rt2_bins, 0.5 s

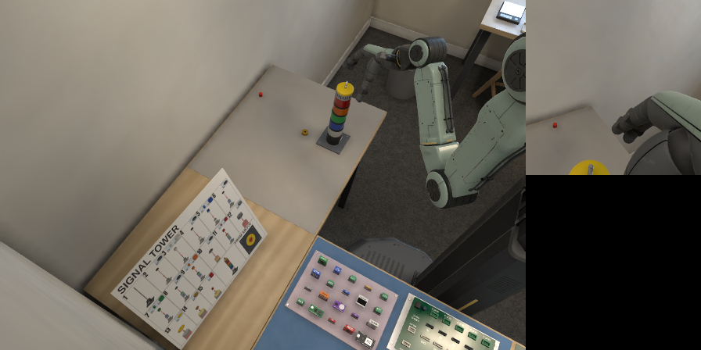R 436 -258 299, 35 26 -90, 58 -82 -1, 115, tips 20 -13 147, 31 125 149, 8 125 149, -13 49 79. Base. Camera 264 647 1178, 25 -46 -85, -88 -47 -1

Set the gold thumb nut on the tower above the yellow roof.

0 169 148 134 110 149 114 69 128 142 129 128 113 128 128 114 128 128 128 128 128 128 128
